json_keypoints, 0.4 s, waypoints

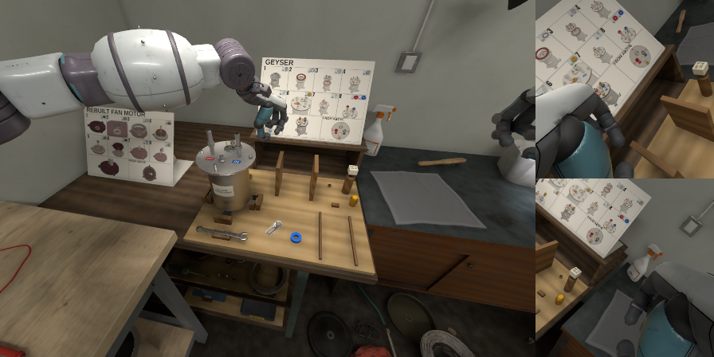R 637 -386 371, 0 1 -100, 98 19 0, 11, tips 24 36 133, 26 80 136, 9 54 93. L 816 116 261, 1 1 -100, -86 50 0, 12, tips 24 -35 134, 26 -81 135, 9 -54 92. Base. Head 11 40. Camera 227 16 578, 76 14 -64, 19 -98 0
{"right": {"points": [637.1, -386.6, 490.7, 622.2, -388.5, 370.7, 652.4, -382.5, 370.8], "thumb": [23.9, 36.2, 133.0], "index": [26.2, 80.4, 135.6], "middle": [8.7, 54.4, 93.0]}, "left": {"points": [815.0, 115.5, 380.6, 801.9, 124.4, 260.6, 829.7, 108.3, 260.6], "thumb": [24.1, -35.2, 133.6], "index": [25.8, -81.1, 135.5], "middle": [8.7, -54.3, 92.5]}, "base": [0.0, 0.0, 0.000], "head": [0.189, 0.694]}

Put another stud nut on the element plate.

{"right": {"points": [637.2, -386.6, 490.7, 622.0, -388.7, 370.6, 652.6, -382.6, 370.7], "thumb": [23.8, 36.1, 133.0], "middle": [8.7, 54.4, 92.5]}, "left": {"points": [813.5, 202.4, 388.9, 804.5, 216.2, 268.9, 823.0, 189.4, 268.9], "thumb": [24.2, -35.1, 133.5], "index": [25.6, -80.4, 135.5], "middle": [8.7, -54.4, 92.6]}}
